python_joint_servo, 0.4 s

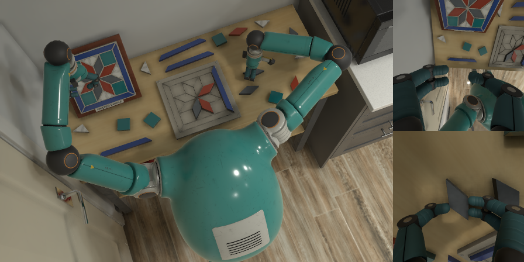R joints 106 97 -74 125 99 -81 -89, 428 -304 10, -1 0 -100, -79 61 1, 30, tips 0 -23 130, 12 24 130, -12 24 131. L joints 30 144 27 80 -38 112 -66, 395 330 368, 0 0 -100, 0 -100 0, 32, tips 0 25 129, 12 -24 131, -12 -24 131. Torso joints 326. Base. Camera -371 125 1649, 36 -7 -93, -34 -94 -6
right.servo_j([1.854, 1.693, -1.297, 2.183, 1.720, -1.418, -1.559])
right.gripper.move(0.030)
right.move_thumb(0.000, -0.023, 0.130)
right.move_index(0.012, 0.024, 0.130)
right.move_middle(-0.012, 0.024, 0.131)
left.servo_j([0.523, 2.518, 0.478, 1.401, -0.659, 1.952, -1.147])
left.gripper.move(0.032)
left.move_thumb(0.000, 0.025, 0.129)
left.move_index(0.012, -0.024, 0.131)
left.move_middle(-0.012, -0.024, 0.131)
torso.move(0.326)
base.move(0.000, 0.000, 0.000)

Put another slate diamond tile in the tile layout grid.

right.servo_j([1.854, 1.693, -1.296, 2.190, 1.720, -1.417, -1.553])
right.move_thumb(0.000, -0.028, 0.130)
right.move_index(0.012, 0.016, 0.130)
right.move_middle(-0.012, 0.023, 0.131)
left.move_thumb(0.000, 0.025, 0.130)
